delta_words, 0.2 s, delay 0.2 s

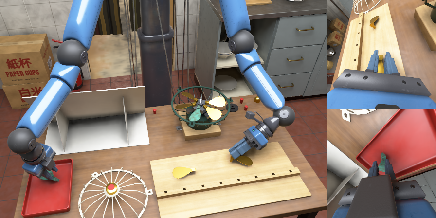R -404 852 624, 5 97 22, -38 22 -90, 22. L 254 860 714, -77 57 -28, 3 47 88, 20. Base. Camera 901, -1 67 75, 100 1 0

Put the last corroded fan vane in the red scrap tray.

R right 0 L right 0 tipaway 0 close 20 B500500500
